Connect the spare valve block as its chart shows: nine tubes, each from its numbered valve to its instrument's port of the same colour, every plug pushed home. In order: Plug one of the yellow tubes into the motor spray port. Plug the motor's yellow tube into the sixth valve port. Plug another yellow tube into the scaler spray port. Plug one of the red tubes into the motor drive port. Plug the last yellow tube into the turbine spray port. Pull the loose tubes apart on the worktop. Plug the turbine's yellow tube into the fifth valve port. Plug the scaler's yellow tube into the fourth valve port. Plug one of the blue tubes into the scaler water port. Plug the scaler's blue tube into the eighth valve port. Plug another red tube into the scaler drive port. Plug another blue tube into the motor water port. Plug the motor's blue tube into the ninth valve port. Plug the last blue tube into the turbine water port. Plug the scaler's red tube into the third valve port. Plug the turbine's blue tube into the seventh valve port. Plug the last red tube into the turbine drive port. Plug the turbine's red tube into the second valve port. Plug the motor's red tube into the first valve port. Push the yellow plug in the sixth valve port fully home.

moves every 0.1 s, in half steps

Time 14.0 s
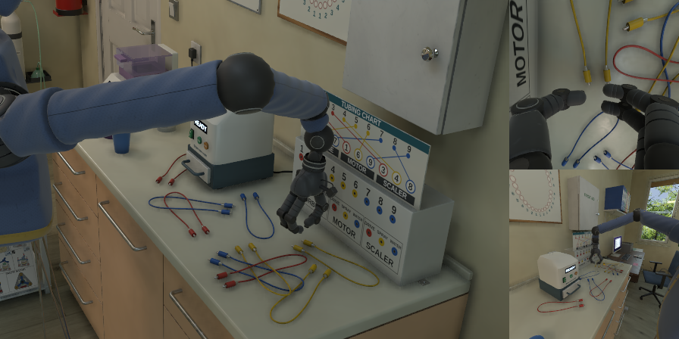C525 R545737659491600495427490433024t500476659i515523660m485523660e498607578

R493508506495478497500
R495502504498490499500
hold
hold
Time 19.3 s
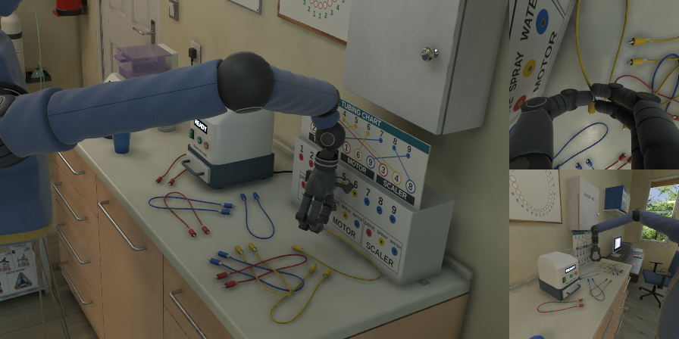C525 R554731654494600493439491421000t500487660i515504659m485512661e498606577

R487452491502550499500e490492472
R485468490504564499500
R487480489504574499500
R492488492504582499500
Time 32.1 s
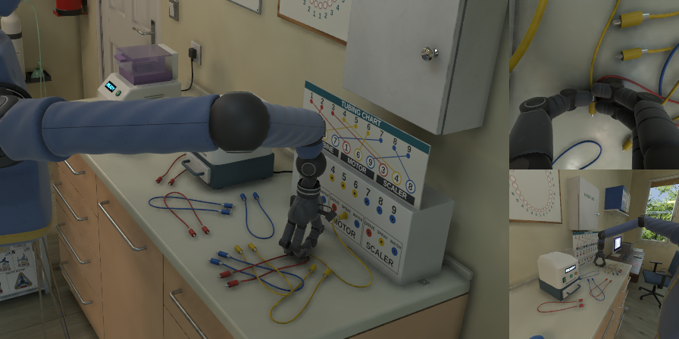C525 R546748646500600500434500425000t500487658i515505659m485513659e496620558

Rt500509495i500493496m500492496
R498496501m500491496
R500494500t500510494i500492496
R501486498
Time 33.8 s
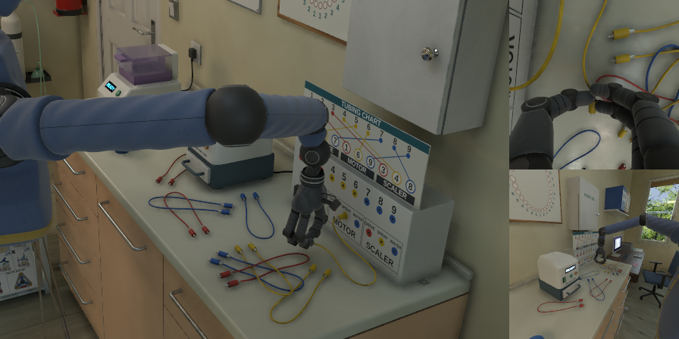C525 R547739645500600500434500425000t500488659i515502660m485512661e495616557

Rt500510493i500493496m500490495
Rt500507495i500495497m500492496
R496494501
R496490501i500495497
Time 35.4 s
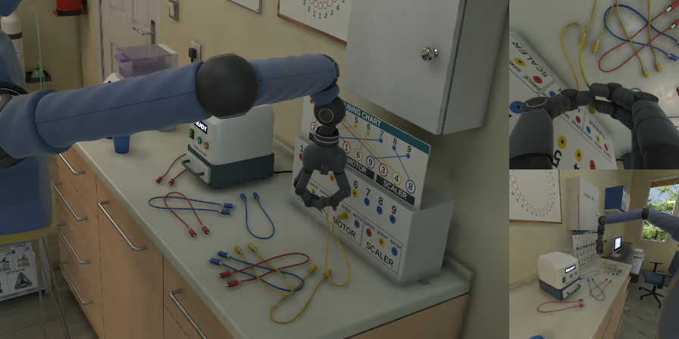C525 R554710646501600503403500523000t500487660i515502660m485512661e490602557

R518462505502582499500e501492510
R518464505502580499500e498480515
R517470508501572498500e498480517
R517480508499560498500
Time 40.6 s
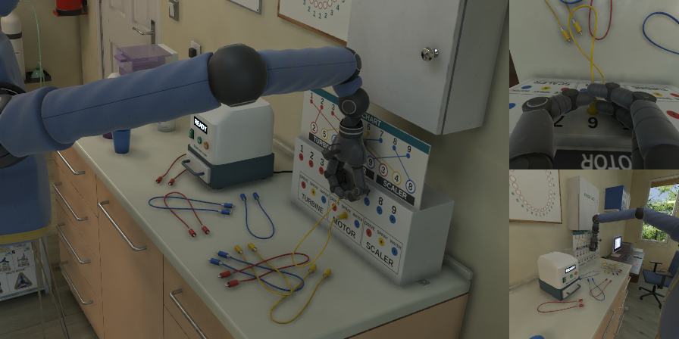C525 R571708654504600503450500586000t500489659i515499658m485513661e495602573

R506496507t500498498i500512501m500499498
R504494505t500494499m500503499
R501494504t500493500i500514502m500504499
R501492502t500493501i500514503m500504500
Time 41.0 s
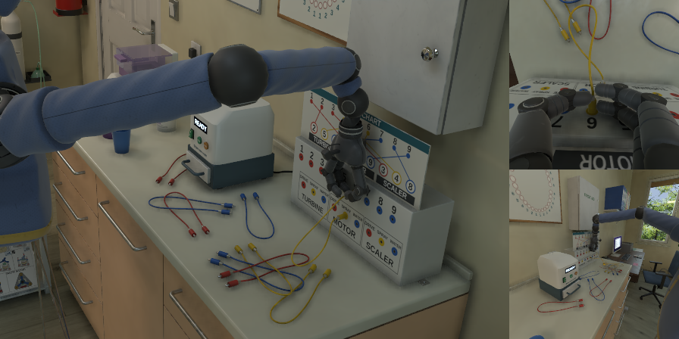C525 R571708654504600503450500587007t500484658i515512659m485516660e495602572

R500486500t500494501i500507502m500502500
R497480497i500503501
R485474492t500499500i500499500
R477468484500496500500t500498500i500503500m500504500
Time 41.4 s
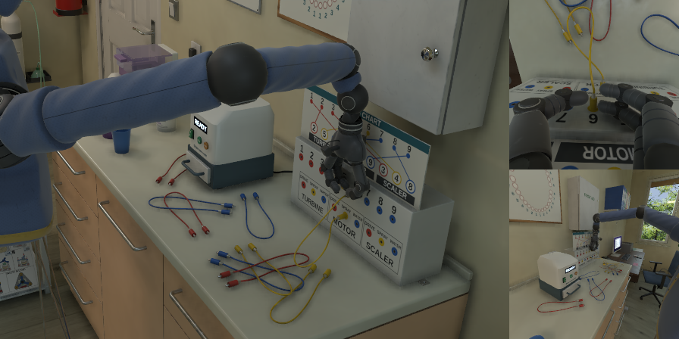C525 R570704653504600503450500586015t500480659i515517661m485517660e494600570

R470468465501488502500t500496500i500505500m500506500
R464476444504480505500m500505500
R462488421506470507500
R461500405507460511500e468506422
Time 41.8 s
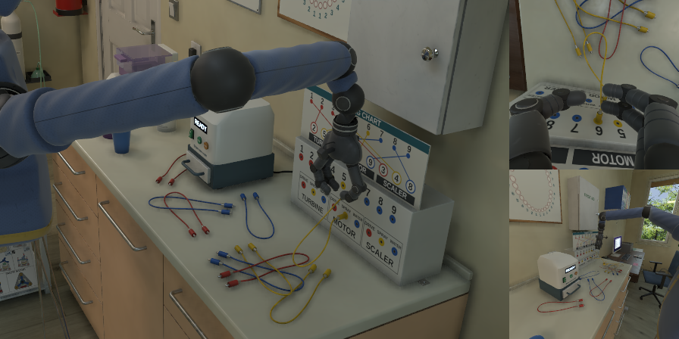C525 R562701638500600507435495575024t500476659i515522661m485522660e488599556

R463514394506452513500e471508431
R468522397504450514500e478516444
R474532412503456512500e487518462
R480540427501464512500e496518478
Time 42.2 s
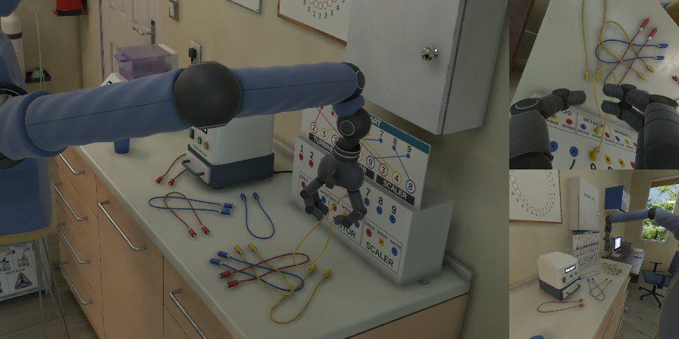C525 R556707617489599509414486548024t500476659i515522661m485522660e482601542

R486542450500476508500e504520493
R493542473499486504500e508520500
R497542488
R497540497498498501500
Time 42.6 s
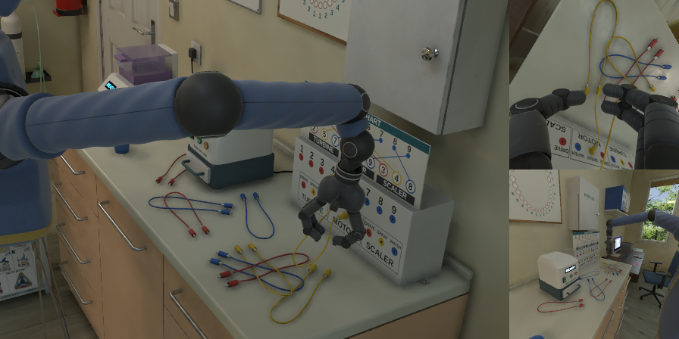C525 R555717611485599507410483540024t500476659i515522661m485522660e482604540

R496542499
R496542501
R499542502
R498542501
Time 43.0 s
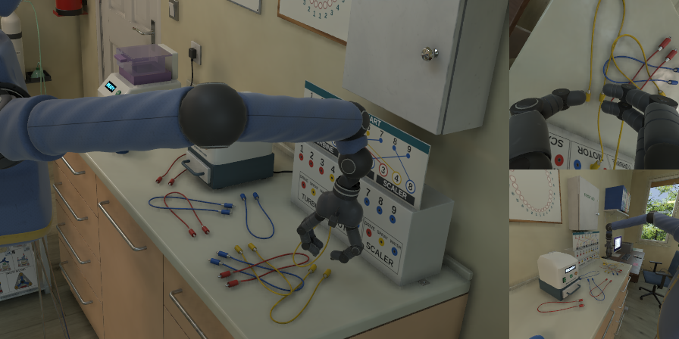C525 R555727611484599506410483540024t500476659i515522661m485522660e485610540

R496540501e509522502
R496540501e509522502
R499532502e509522504
R499528502e507520502
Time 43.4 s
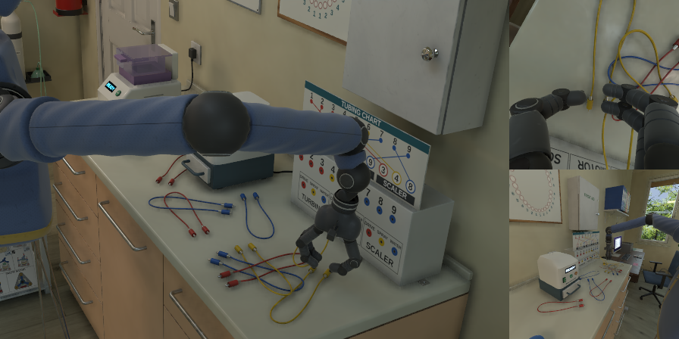C525 R555736611484599507410483540024t500476659i515522661m485522660e486614541

R496518501e504516499
R496510501e504512501
Re502506501
hold
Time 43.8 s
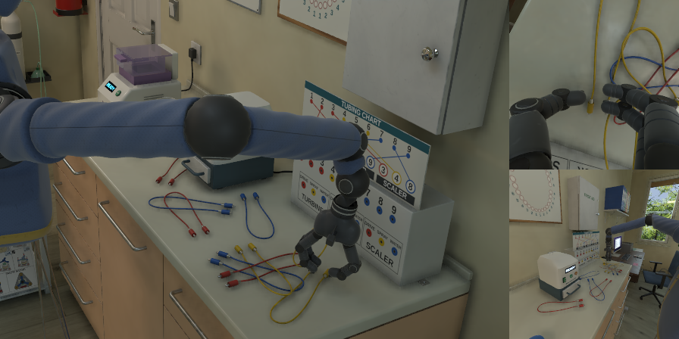C525 R555738611485599507410483540024t500476659i515522661m485522660e487615541

hold
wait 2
R500502508500502500500t500503499i500498499m500499499
R505508517t500505498i500496498m500497499
R507514527502504499500t500502499i500498499m500499499
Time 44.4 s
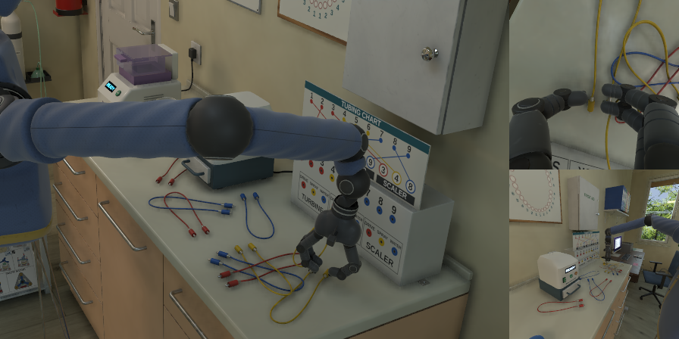C525 R556740613485599507410483541019t500479657i515520659m485521659e488616542

R509520533502506499500t500504499i500497499m500497499
R504522524t500506498i500495498m500495498
R502522514500502500500t500507497i500494498m500494498
R499520504t500498501i500501501m500500501
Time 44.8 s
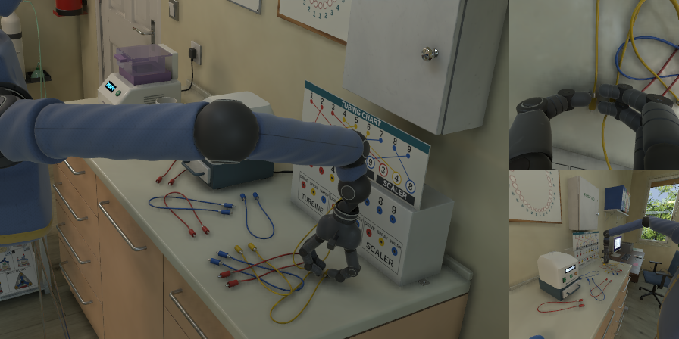C525 R558746618484598508411482543009t500485655i515515658m485516658e491619546

R498514501t500495503m500502502e507524502
R498508501e506528498
R498502501m500502501e506524500
Re504514501
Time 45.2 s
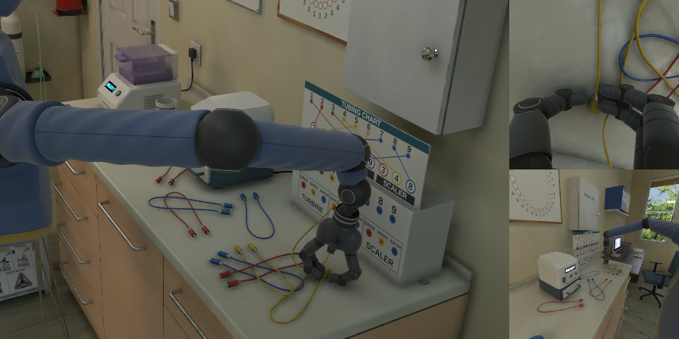C525 R558748617484598508411482543017t500480658i515519660m485519660e491623545

Rm500501501
hold
Rt500505500i500496500m500497500
Rm500495500
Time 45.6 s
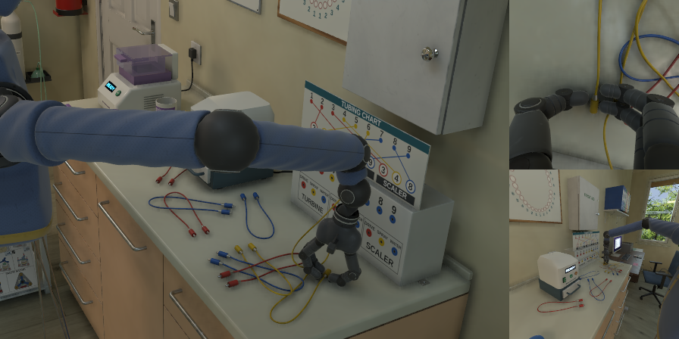C525 R558748617485598508411483543014t500482658i515517660m485518660e491623545

Ri500495500m500495500
Rt500503500i500495500m500495500
Rt500503500i500496500m500495500
Rt500500501i500495500m500500501
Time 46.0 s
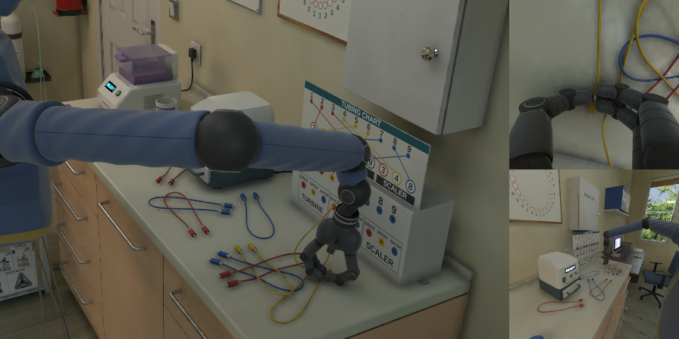C525 R558748617484598508411482543005t500485659i515512660m485513660e491624545

Rt500498500i500495500m500501500
Ri500495500
Ri500495500
Ri500495500
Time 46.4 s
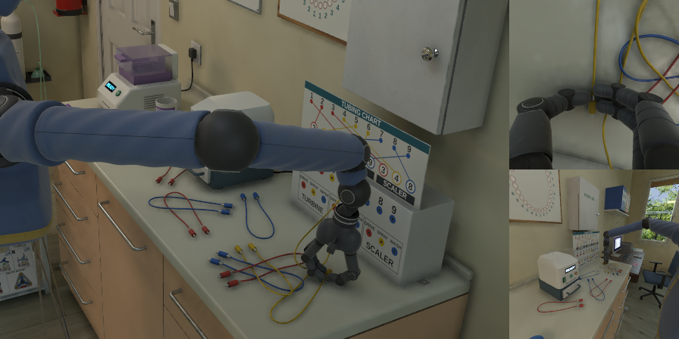C525 R558748617484598508411482543005t500483659i515506660m485514660e491624545

Rt500501500i500501500
Rt500506497i500497498m500495498
Rt500512494i500493495m500491496
hold
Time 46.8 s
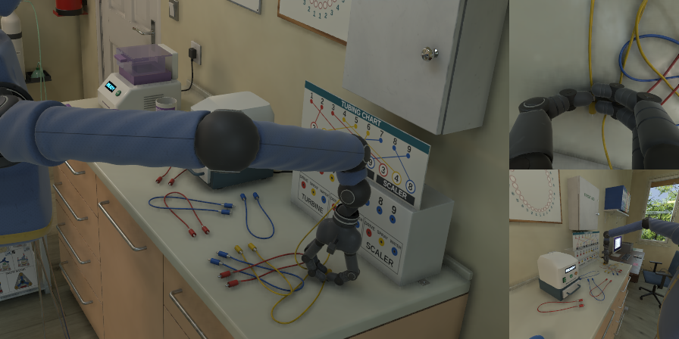C525 R558748617484598508411482543000t500487658i515505659m485512659e491624545

hold
Rt500509495m500492496
Ri500493496m500491496
Rt500510494
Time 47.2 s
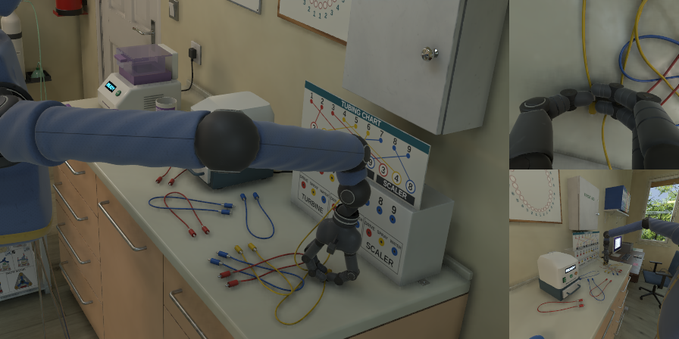C525 R558748617484598508411482543000t500487658i515504659m485512660e491624545

Ri500492496m500490496
Rt500511493m500490495
Rt500512493i500491495m500489495
R496492501
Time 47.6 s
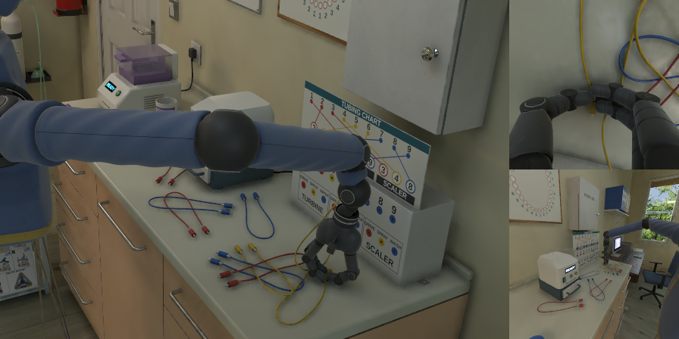C525 R558748617484598508411483543000t500487658i515503659m485512660e491624545

R496486501t500513492i500491494m500488494
R496472501i500490494
R499456502t500514492m500487494
R501436502
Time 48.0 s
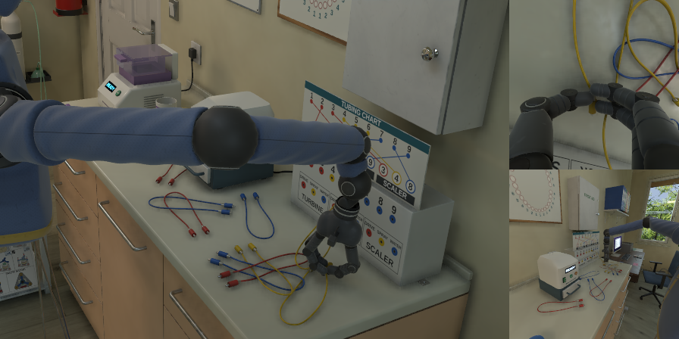C525 R558741617485598508411483543000t500488659i515503660m485512660e490621544

R501420502500502500500t500514491
R507410502499508498500t500514491i500489494m500486493
R516408504496516495500e491462507
R524416506496526493500e494466510
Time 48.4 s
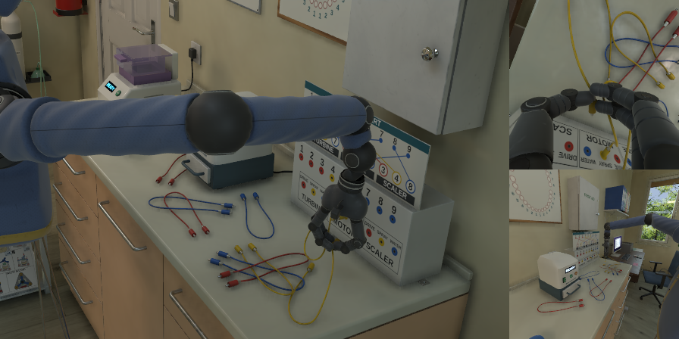C525 R561722618489599509415486551000t500488659i515502660m485512661e487614543

R534430509495534491500e496476509
R542460509495540489500
R544488511492542488500
R545516513492540488500
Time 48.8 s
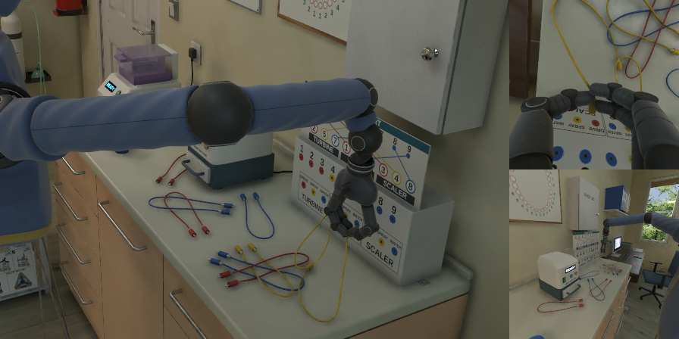C525 R571716620499600507433494574000t500488659i515502660m485512661e488610545

R541534514493534489500
R535540513494524493500
R529534515496514495500
R520524513
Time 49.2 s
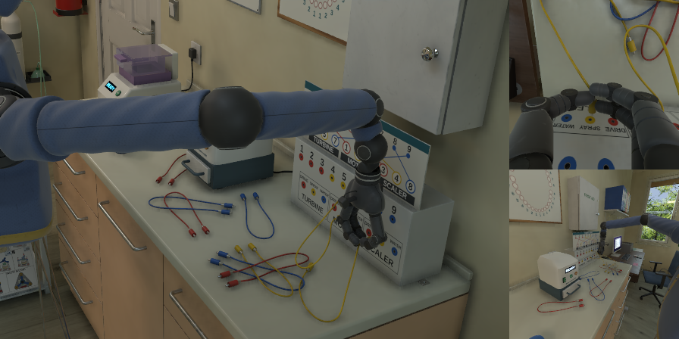C525 R579724622504600503446500584000t500488659i515502660m485512661e492615551

R513518511
R508510506
R504504505
hold
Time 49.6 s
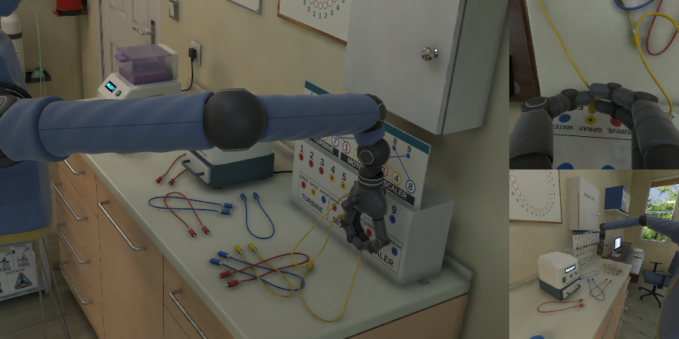C525 R581727624504600503446500584000t500487659i515502660m485512661e494617554

hold
R498496501
hold
hold
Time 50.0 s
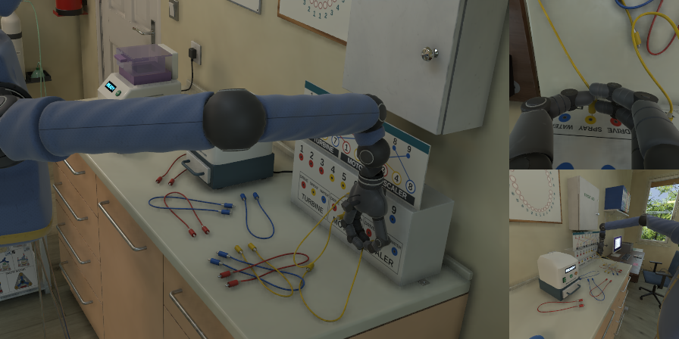C525 R581727624504600503446500584000t500487659i515502660m485512661e494617554

hold
hold
hold
hold
R501500504500504500500
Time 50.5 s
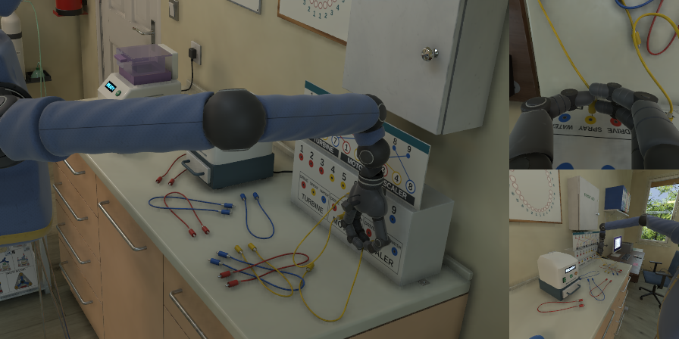C525 R581727624504600503446500584000t500487659i515501660m485512661e494617554

R504502505500506500500e509504518
R507502509500506500500
R509500510499506498500
R508500508
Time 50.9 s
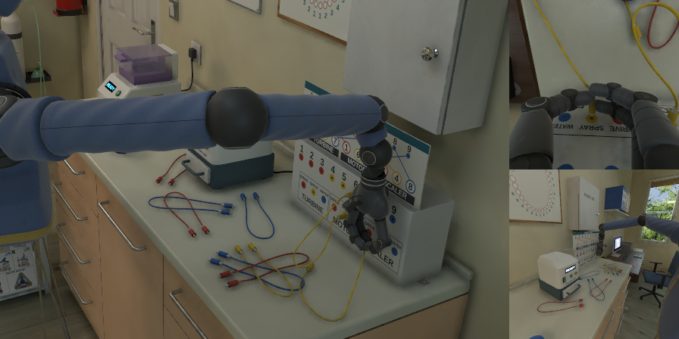C525 R583728625505600503450500587000t500487659i515501660m485512661e495617557

R508498506
R506496507
R504496505
R503496503
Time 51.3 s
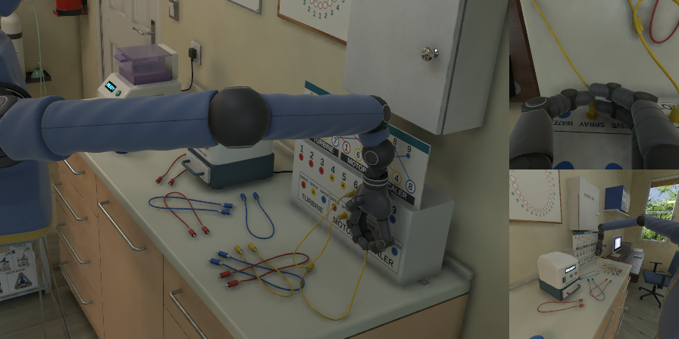C525 R585729626505600502450500587000t500487659i515501660m485512661e496617559

Rt500515490i500491493
hold
hold
hold
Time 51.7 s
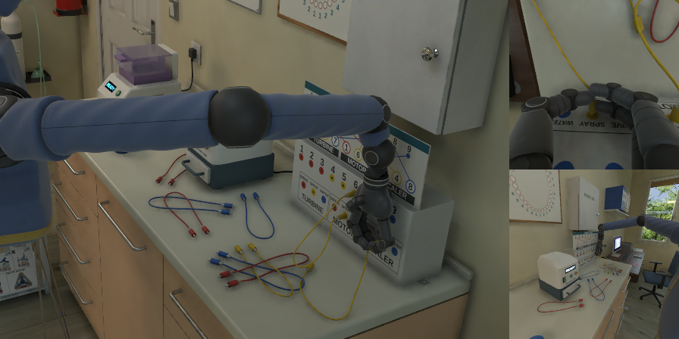C525 R585729626505600503450500587000t500488659i515501659m485512661e496617559

R499494502
R501492504500500500500
R504492505
R504492507
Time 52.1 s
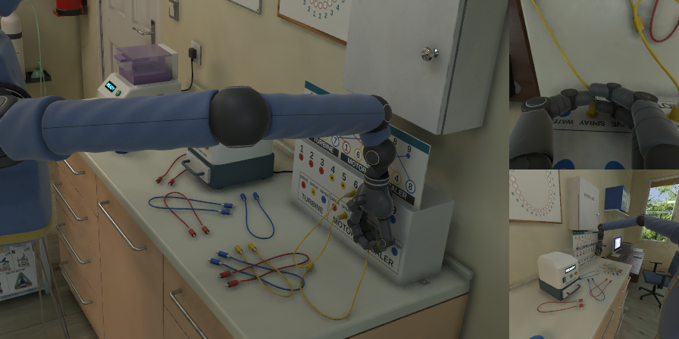C525 R585728626505600502450500587000t500488659i515501659m485512661e496617560

R507492509500500500500
R511492509
R511494509
R511494509
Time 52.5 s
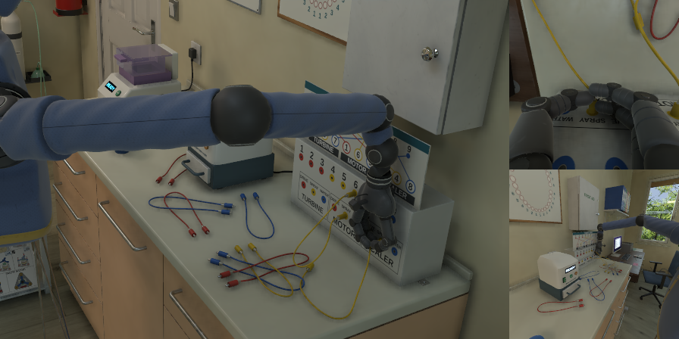C525 R586728627504600502450500587000t500488659i515501659m485512661e497618562

hold
hold
Rt500513491i500493495m500487493
R506494507t500506495i500502498m500494496
R504494505t500497499i500512500m500502498
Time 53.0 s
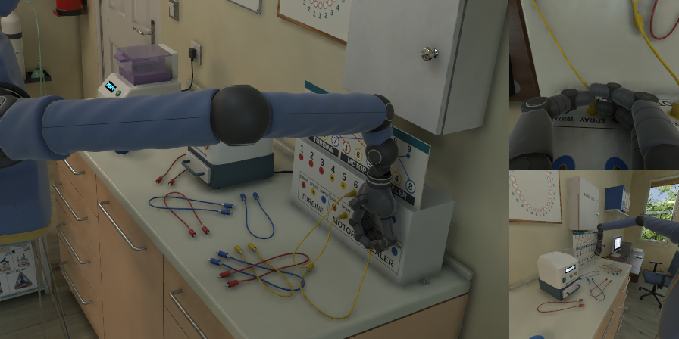C525 R586728627504600502450500587000t500488659i515502659m485512661e497618562

R503494503t500494500i500515501m500504499
R501494502t500493500i500514502m500505500
R499492502i500507501
R498486501t500495501m500501500
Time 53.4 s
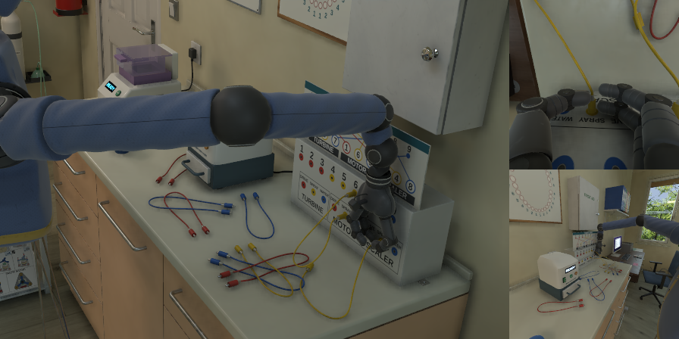C525 R586728627504600503450500587012t500483658i515517660m485517660e497618561

R495480497t500496501
R486470494500498500500t500499500
R476458490500496500500t500497500i500504500m500504500
R466442489500488500500t500496500i500506500m500506500e484472480
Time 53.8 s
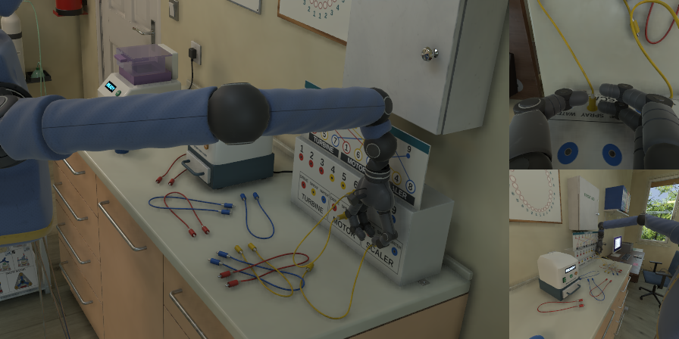C525 R584723626505600503449500586016t500479659i515518660m485517660e495615558

R456428489501478502500i500505500e477460475
R444416491501462502500t500498500
R434414493501448504500
R423424492499434504500
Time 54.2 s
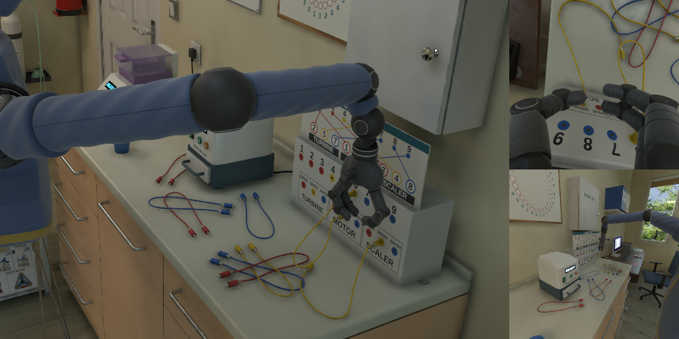C525 R573706623503600505428499569024t500476659i515522660m485523660e487605549

R411440493499422504500
R403466493500414506500e471472469
R398490493498410507500e474478472
R398514493498408507500e478490473
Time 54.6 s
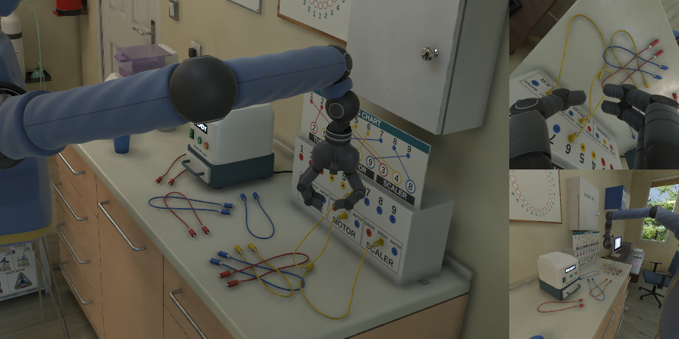C525 R553698621498600504401498514024t500476659i515523660m485523660e479598540

R396530493498406507500e482500474
R396540493496408507500e487506477
R396548491495408505500e490508480
R396554493495408505500e493508481
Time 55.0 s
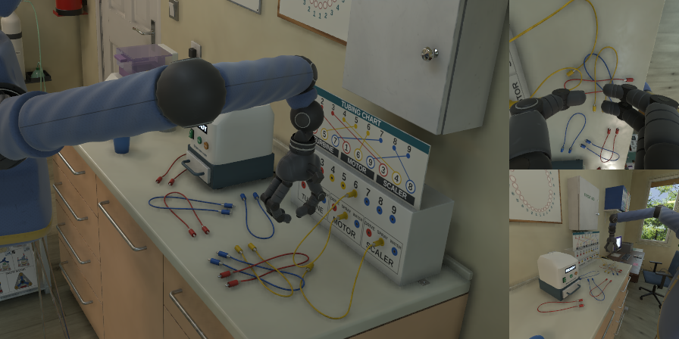C525 R531707619494600497416494446024t500476659i515523660m485523660e475597534

R395556494495406505500e493508481
R394558492495406504500e496512485
R396558493496410501500e496516485
R396558493496412501500e498520486
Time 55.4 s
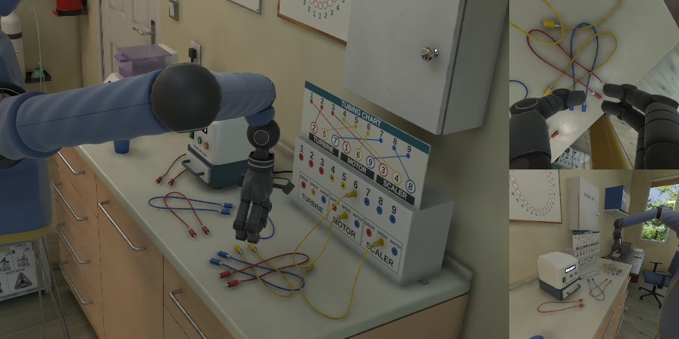C525 R509721616497599490471490405024t500476659i515523660m485523660e474599530

R403558493496416501500e501520489
R418556496496428501500
R434550495498446501500
R458542497498466501500
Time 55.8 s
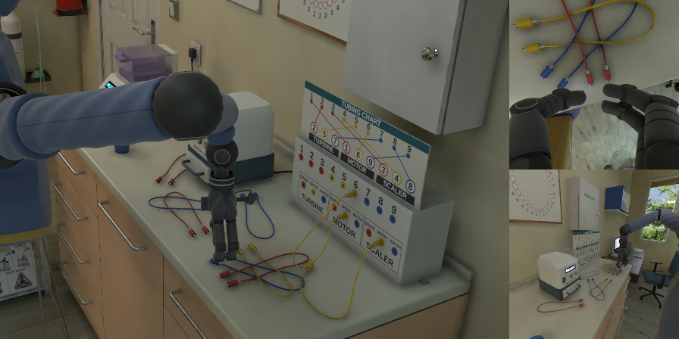C525 R491733615504599487525486404024t500476659i515523660m485523660e475603530

R477532500500482500500
R490520501
R494510500
R496502501500500500500
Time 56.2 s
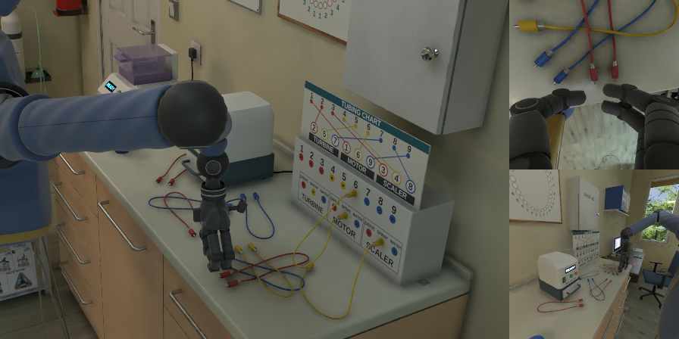C525 R489739614505599487533486407024t500476659i515523660m485523660e477606530

hold
hold
hold
hold
R505500505t500502500i500498500m500498500
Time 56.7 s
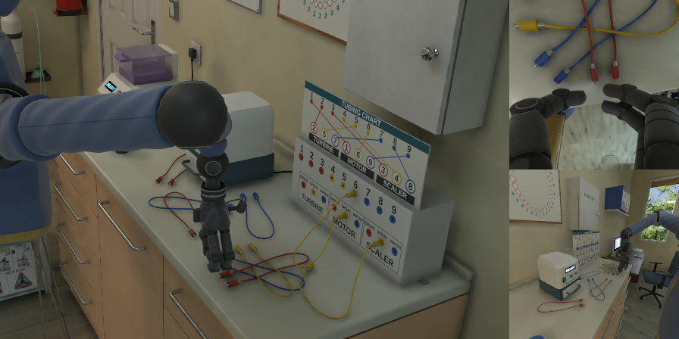C525 R489739614505599487533486407024t500476659i515523660m485523660e477606530

R517502508e504502505
R530506512500502500500i500499500e509504512
R539510514e512508515
R537516515e515510517
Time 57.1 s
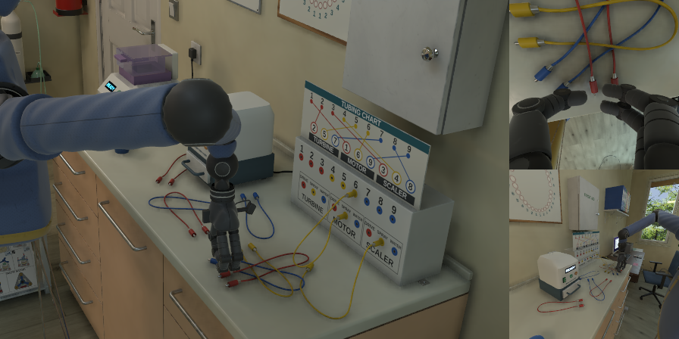C525 R495741617505599487532486406021t500478659i515521660m485521660e479606534

R530516512
R517516508
R503518503
R498518501
